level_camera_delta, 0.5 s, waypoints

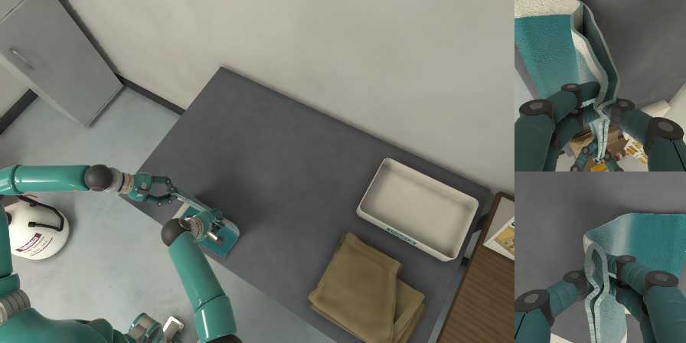R -221 983 254, 23 91 35, -49 42 -76, 0, tips 0 -9 146, 12 4 147, -12 4 147. L -377 976 348, 59 81 6, 49 -42 77, 0, tips 0 7 146, 12 -7 148, -12 -5 147. Base. Camera 1170, -9 92 39, 99 10 0

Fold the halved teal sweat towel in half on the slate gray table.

R499494497496500502500t500531480i500476487m500474485 L499494498496500502500t500468479i500526485m500525485 B500500500
